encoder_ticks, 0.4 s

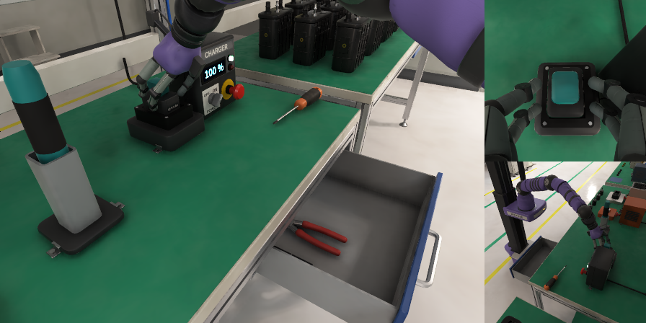R joints 13 63 -24 45 47 46 45, 829 -249 905, 59 0 -81, 1 -100 1, 57, tips 18 -37 147, 18 37 147, -18 41 146, -18 -41 146. Torso joints 477. Camera 336 175 1166, 47 -67 -58, -83 -56 -3
2200,2768,1778,2564,2582,2567,2564,57,18,-37,147,18,37,147,-18,41,146,-18,-41,146,477

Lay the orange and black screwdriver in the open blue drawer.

2197,2728,1779,2611,2580,2564,2551,58,18,-37,147,18,37,147,-18,37,146,-18,-37,146,477
